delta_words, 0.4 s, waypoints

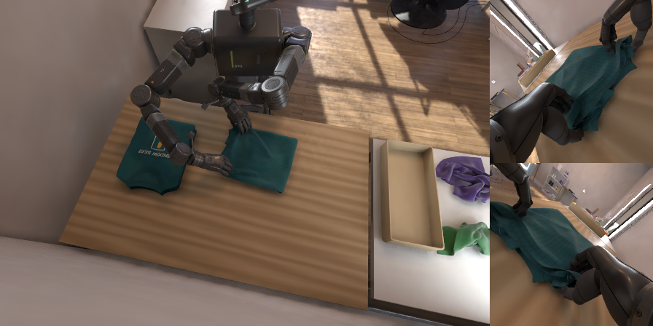R -108 1048 441, 29 96 -1, 96 -29 -3, 30, tips 15 21 124, 21 65 126, 4 67 126, -12 67 122, -28 69 109. L -40 1047 641, 16 97 -17, -67 23 70, 47, tips 14 -10 124, 21 -73 126, 4 -70 126, -12 -72 122, -27 -90 109. Base. Camera 1070, -1 92 40, 100 1 0

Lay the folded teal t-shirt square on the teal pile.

R right 6 down 1 tipright 1 close 16t500507500i500489499m500491499r500492500l500491500 L right 6 down 3 near 4 tipnear 3 tipright 3 close 16t501492501i500509500m500510500r500510500l500500500 B500500500
